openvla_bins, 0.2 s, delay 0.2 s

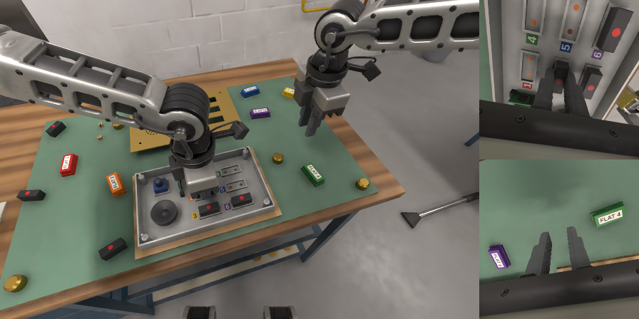R 152 -75 505, 0 60 80, 30 77 -57, 23. L -73 62 467, 0 60 80, 30 77 -57, 15. Base. Head 0 53. Camera 448, 0 -60 -80

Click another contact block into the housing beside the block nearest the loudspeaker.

128 128 128 128 128 128 53 128 127 127 128 128 128 69 128 128 128 128 128
